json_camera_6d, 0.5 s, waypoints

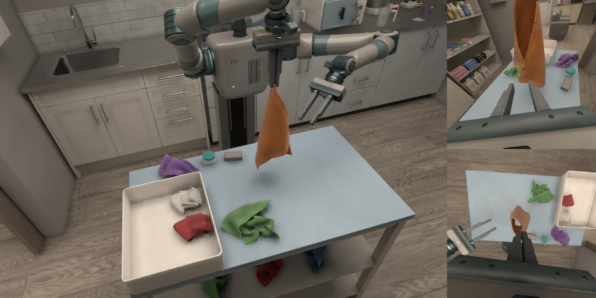R 161 -213 914, 7 75 66, -98 16 -8, 4. L 320 -114 1091, -57 82 -7, -69 -43 58, 40. Base. Camera 1761, -7 -75 -66
{"right": {"position": [0.161, -0.213, 0.914], "rotation": [0.168, 0.642, -0.748, -0.983, 0.163, -0.081], "gripper": 0.004}, "left": {"position": [0.320, -0.114, 1.091], "rotation": [-0.440, -0.379, -0.814, -0.693, -0.433, 0.577], "gripper": 0.040}, "base": [0.000, 0.000, 0.000]}

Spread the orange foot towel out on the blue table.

{"right": {"position": [0.161, -0.213, 0.914], "rotation": [0.169, 0.642, -0.748, -0.983, 0.164, -0.081], "gripper": 0.006}, "left": {"position": [0.283, -0.120, 1.072], "rotation": [-0.278, -0.357, -0.892, -0.895, -0.239, 0.375], "gripper": 0.032}, "base": [0.000, 0.000, 0.000]}
